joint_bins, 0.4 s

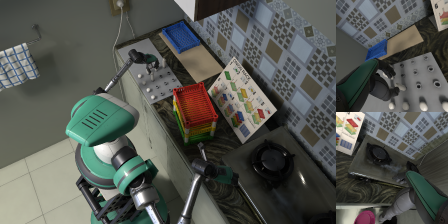R joints 122 105 -77 132 -101 100 -130, 341 -428 1143, 1 1 -100, 86 -51 0, 96, tips 15 -12 123, 21 106 124, 4 106 125, -13 107 122, -28 104 102. L joints 32 39 5 110 33 -97 17, 530 379 1002, 3 0 -100, -98 -19 -3, 32, tips 15 -24 124, 23 -70 125, 7 -70 125, -10 -40 66, -22 -39 59. Torso joints 253. Base. Camera -124 -688 2438, 32 44 -84, 80 -60 -1

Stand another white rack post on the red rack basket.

128 128 128 128 128 128 128 255 128 128 128 128 128 128 128 128 128 128 128 128 128 128 128 122 129 130 118 125 137 125 83 128 128 128 128 128 128 128 128 128 128 128 128 128 128 128 128 128 128 128
